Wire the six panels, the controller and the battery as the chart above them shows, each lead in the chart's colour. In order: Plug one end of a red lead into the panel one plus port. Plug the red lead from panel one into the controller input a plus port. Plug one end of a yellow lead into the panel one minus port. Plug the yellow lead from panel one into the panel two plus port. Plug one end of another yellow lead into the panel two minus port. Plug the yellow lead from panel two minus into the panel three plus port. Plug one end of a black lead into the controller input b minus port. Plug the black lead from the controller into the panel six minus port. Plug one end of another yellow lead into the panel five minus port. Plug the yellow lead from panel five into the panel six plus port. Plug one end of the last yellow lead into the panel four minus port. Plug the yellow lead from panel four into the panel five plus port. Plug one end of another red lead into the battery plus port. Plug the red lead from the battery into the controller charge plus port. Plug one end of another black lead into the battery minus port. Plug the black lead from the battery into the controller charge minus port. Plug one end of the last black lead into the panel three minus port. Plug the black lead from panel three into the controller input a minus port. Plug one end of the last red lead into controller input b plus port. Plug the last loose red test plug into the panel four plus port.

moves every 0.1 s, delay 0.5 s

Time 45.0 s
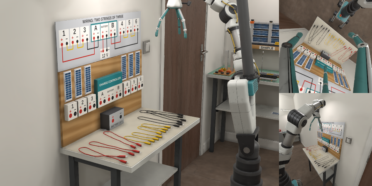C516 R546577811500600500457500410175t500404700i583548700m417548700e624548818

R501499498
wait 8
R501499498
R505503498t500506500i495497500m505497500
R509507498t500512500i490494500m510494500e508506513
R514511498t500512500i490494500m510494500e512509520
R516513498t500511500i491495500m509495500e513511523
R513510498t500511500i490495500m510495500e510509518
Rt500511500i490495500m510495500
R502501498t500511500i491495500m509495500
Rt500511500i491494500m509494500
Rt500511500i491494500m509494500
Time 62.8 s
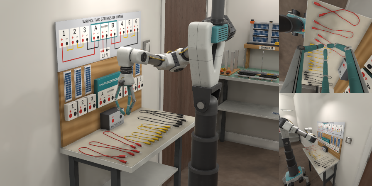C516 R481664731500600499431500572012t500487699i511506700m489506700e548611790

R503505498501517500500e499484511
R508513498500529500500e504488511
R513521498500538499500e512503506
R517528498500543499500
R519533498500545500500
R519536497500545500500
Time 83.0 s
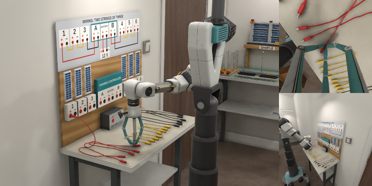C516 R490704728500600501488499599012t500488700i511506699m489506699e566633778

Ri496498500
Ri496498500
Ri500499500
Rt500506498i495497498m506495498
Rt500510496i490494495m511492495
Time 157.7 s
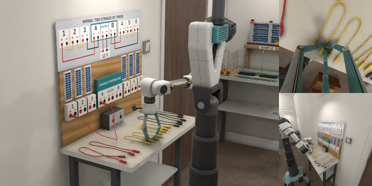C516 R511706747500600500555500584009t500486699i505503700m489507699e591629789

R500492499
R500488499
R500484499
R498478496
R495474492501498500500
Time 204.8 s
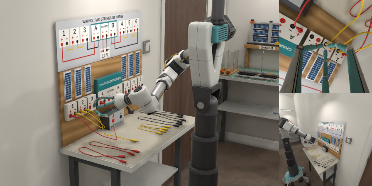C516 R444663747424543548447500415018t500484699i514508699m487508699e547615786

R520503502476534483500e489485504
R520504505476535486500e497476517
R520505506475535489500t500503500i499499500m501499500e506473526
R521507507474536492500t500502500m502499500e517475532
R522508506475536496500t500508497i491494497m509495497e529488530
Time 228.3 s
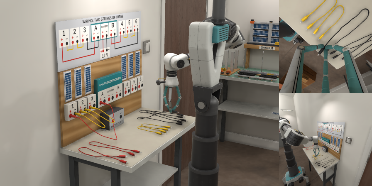C516 R543682802501600500516499599004t500488699i503503698m492505698e628581811

R471479504501457499500
R471481504501457499500
R471483504502457499500
R470485505502457499500
R469486506502457499500
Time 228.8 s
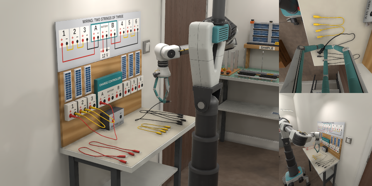C516 R531670803503600502454500589004t500488699i503503698m492505698e619585813

R470488506502457500500
R470490506502457500500
R470492506502457500500
R469494507502456501500
R469496508502456501500
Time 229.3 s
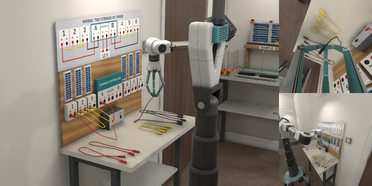C516 R518662806502600505410500544004t500488699i503503698m492505698e607588814

R469498509502457501500
R469502509502457501500e482496501
R468505510502457502500e482498500
R468510511502460502500e482500499
R470514511502466502500
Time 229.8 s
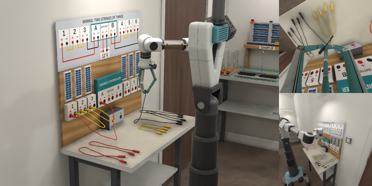C516 R505659809498600508402500481004t500488699i503503698m492505698e597589815

R475516510501475501500
R480517509501486501500
R487514506
hold
hold
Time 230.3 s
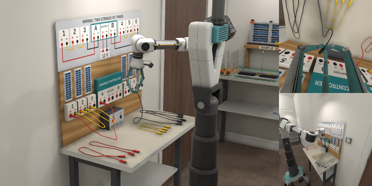C516 R490660814492599507432499426004t500488699i503503698m492505698e588589815

hold
R501499498
hold
hold
R499499500500496500500
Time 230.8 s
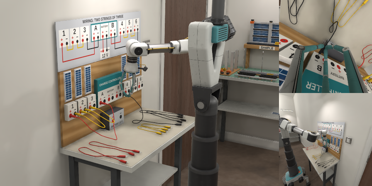C516 R482667818489599505450499413004t500488699i503503698m492505698e582591813

R498499501501492500500
R497499502
R497499502
R496499501
R496498501
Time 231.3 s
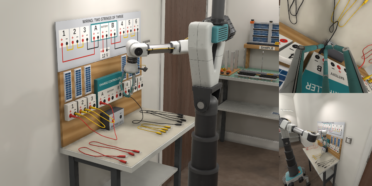C516 R482667818489599506450500413004t500488699i503503698m492505698e582592813

R496498501
R496498501
hold
hold
hold
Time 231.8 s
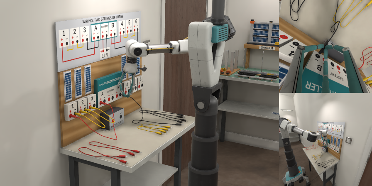C516 R480668819489599506456500410004t500488699i503503698m492505698e580591813

R499498499502500505500t500509497i492494497m507495497
R499497499504500509500t500514495i486490493m513491494
R499496500506499511500t500518493i480487490m518488491
R498496500506499511500m518488491
R496497501504500509500
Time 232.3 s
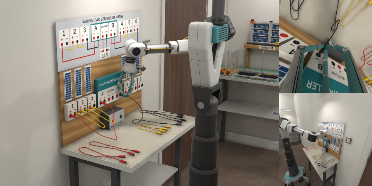C516 R479668820489599506456500410004t500488699i503503698m493505698e579592813

R496498501503500506500
R499498500t500512496i486491493m511492495
R501498498t500509498i490493496m507494497
R502498497501500503500t500506498i494495497m504496498
R502499497502500505500t500502500i502500500m499499500
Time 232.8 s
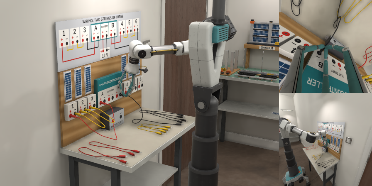C516 R478667820477597511457500410001t500489698i502503698m495505698e586592813

R503500497505500510500t500499501i507503501m496501502
R504501497508500515500i508503501m496501502
R507503497512501523500i508502501
R508504497515502529500i504501500
R508506495516503532500i501500500m499500500
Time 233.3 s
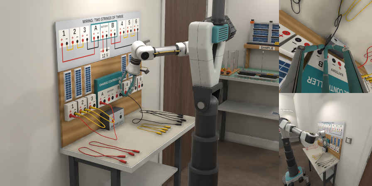C516 R478666820473595513457500410003t500489699i503503699m494505698e589592814

R507505494516502532500i499499500
R506506493516502531500
R505507494516502529500
R504508494516502529500
R504509495516502528500
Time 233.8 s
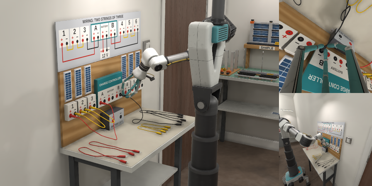C516 R479667821447580528454501411013t500488700i512507700m490506700e604595812

R505511497515502527500e514545461
R505511498515502524500e503534471
R503509498513502522500e494525480
R500506497510501517500
R499502497506500511500
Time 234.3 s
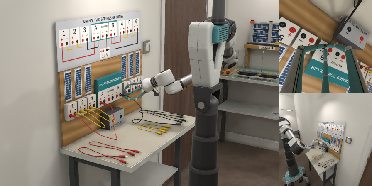C516 R478667821421542545451500413012t500488700i511506700m489506700e620609802

R498499498t500506500i495497500m505497500
hold
Rt500506500i495497500m505497500
Rt500505498i494497497m506497497
Rt500508496i490494495m510494495
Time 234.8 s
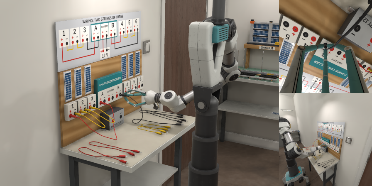C516 R479669821415507552448500415012t500488700i511506700m489506700e621623790

hold
hold
R499497499t500506498
R498497500
R497496501
R495497502
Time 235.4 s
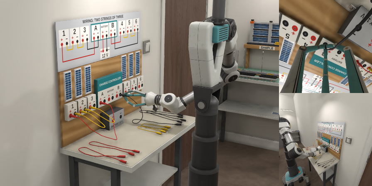C516 R479669821415504552448500415004t500492699i508505700m493504699e620625789

R494497504
R492497505
R491497506
R490497507
R489497508
R490498507
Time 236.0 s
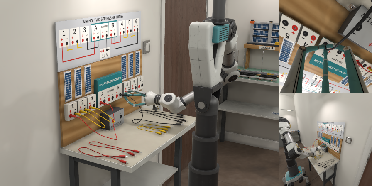C516 R479668821415504552448500414004t500492699i508504699m493504699e620625789

R488498508
R487498509
hold
hold
R494499503
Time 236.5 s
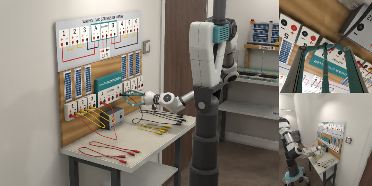C516 R478668822414504552448500414004t500492699i508504699m493504699e618625789

R499499498
R501499497
R503499496t500505499i494496498m506496498
R504499496t500502499i498499499m502499499
R504499495t500500499i500501499m499501500
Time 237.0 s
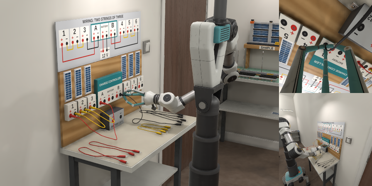C516 R477668822414504552448500414005t500492699i508505698m492505699e618625789

R506498494t500499499i501501499m498502500
R508496494500500499500t500498500i502502500m498502500
R510490493496502493500t500498500i503502500m497502500
R511484493492505487500t500495500i504502500m496502500
R512479490488510483500t500495501i504502501m496502501e514490503
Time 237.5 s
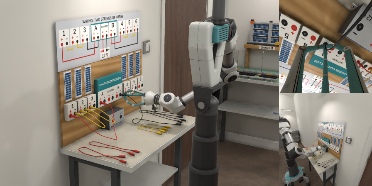C516 R478668821415504552448500415004t500492699i508504699m493504699e619625789

R514480489485514480500t500496501e504493505
R516483488482519479500t500498501i501500501e491498506
R519487488478523477500t500499500
R522489488475526476500t500499500
R525491489473528477500
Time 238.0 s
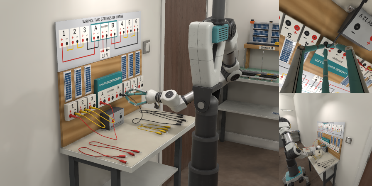C516 R481666820416512554446500416012t500489699i512507699m489506699e624623789

R527493490471529479500
R528494493470531482500
R529496496469532485500
R530499498469532488500
R532502500468532492500e478502499
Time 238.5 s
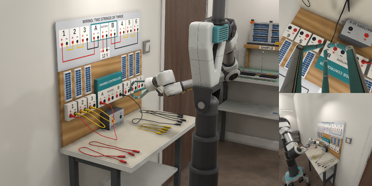C516 R490662817442550565425498434019t500484699i515508700m487508700e619623790

R534504502468532495500e498488513
R536505504468533498500i498499500m501499500e516476524
R537507505468533502500t500505499i493496498m507496498e533470526
R540510503472534504500t500501500i498499500m502499500e547467522
R543513499482537504500t500503499i496498498m504498498e558464518
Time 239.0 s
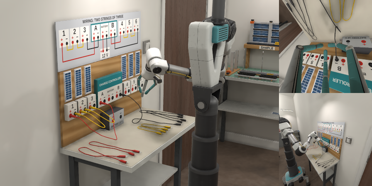C516 R505663814486586549404499473019t500484699i515508700m487508700e600631787

R546517496492541503500t500500501i501501501m498501501e562459514
R546519495498543501500e561460509
R545521495500544500500e554472498
R543522496500544500500e546488487
R541524496500545500500
